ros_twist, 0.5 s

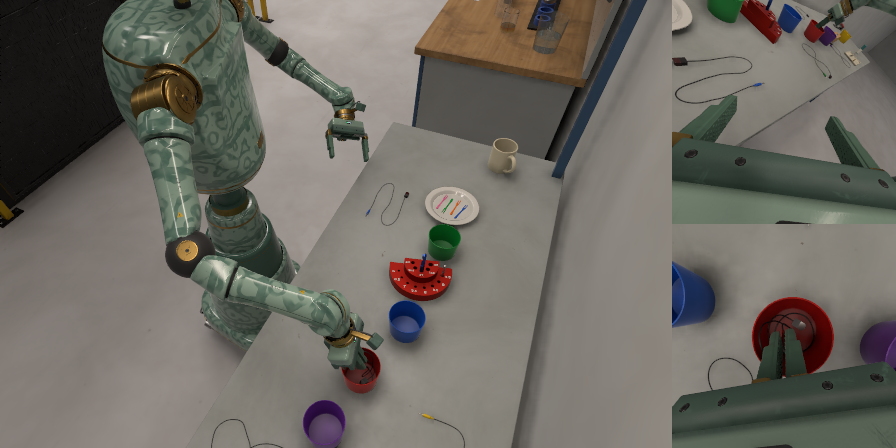R 453 -562 65, 34 -6 -94, -16 -99 0, 6. L 393 101 118, 16 -90 -40, -89 -30 34, 110. Base. Camera 450 -994 1033, -6 66 -75, 100 7 -2

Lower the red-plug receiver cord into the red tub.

right_twist: {linear: {x: -0.008, y: -0.015, z: -0.056}, angular: {x: 0.00, y: 0.00, z: 0.00}}
right_gripper: {position: 0.000}
left_twist: {linear: {x: 0.000, y: 0.000, z: 0.000}, angular: {x: 0.00, y: 0.00, z: 0.00}}
left_gripper: {position: 0.110}
cmd_vel: {linear: {x: 0.000, y: 0.000}, angular: {z: 0.000}}
